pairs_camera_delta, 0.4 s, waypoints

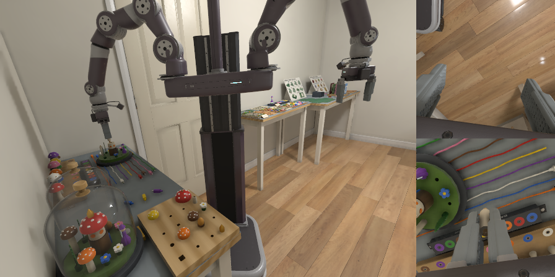R -488 -14 907, 9 95 31, 48 23 -84, 13. L 591 -162 759, 8 94 32, 99 -5 -10, 94. Base. Camera 1199, -8 -94 -32

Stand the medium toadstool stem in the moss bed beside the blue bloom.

R: position x=-51 y=-10 z=+58 rotation rx=+0.5 ry=-0.2 rz=+0.2 grip=-4 | L: rotation rx=+0.0 ry=+0.0 rz=-0.1 | base forward=+0 left=+0 turn_left=+0.0
